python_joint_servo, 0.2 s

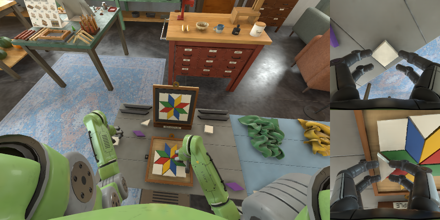R joints -28 -47 48 100 136 126 76, 279 -93 40, 0 0 -100, 4 100 0, 19, tips 18 -19 130, 18 16 131, -18 16 131, -18 -17 131. L joints 30 -16 25 99 127 139 55, 357 355 35, 0 0 -100, -74 67 0, 52, tips 18 34 134, 18 -34 134, -18 -34 134, -18 34 134. Torso joints 783. Base. Camera 102 7 798, 55 5 -83, 9 -100 0
right.servo_j([-0.486, -0.821, 0.839, 1.748, 2.367, 2.197, 1.325])
right.gripper.move(0.019)
right.move_thumb(0.018, -0.019, 0.130)
right.move_index(0.018, 0.016, 0.131)
right.move_middle(-0.018, 0.016, 0.131)
right.move_ring(-0.018, -0.017, 0.131)
left.servo_j([0.519, -0.273, 0.438, 1.719, 2.219, 2.421, 0.963])
left.gripper.move(0.052)
left.move_thumb(0.018, 0.034, 0.134)
left.move_index(0.018, -0.034, 0.134)
left.move_middle(-0.018, -0.034, 0.134)
left.move_ring(-0.018, 0.034, 0.134)
torso.move(0.783)
base.move(0.000, 0.000, 0.000)

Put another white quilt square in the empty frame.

right.servo_j([-0.491, -0.806, 0.816, 1.738, 2.382, 2.172, 1.346])
right.gripper.move(0.004)
right.move_thumb(0.018, -0.014, 0.128)
right.move_index(0.018, 0.007, 0.126)
right.move_middle(-0.018, 0.007, 0.126)
right.move_ring(-0.018, -0.007, 0.126)
left.servo_j([0.517, -0.255, 0.376, 1.711, 2.287, 2.324, 1.033])
left.gripper.move(0.048)
left.move_thumb(0.018, 0.034, 0.133)
left.move_index(0.018, -0.030, 0.131)
left.move_middle(-0.018, -0.030, 0.131)
left.move_ring(-0.018, 0.029, 0.131)
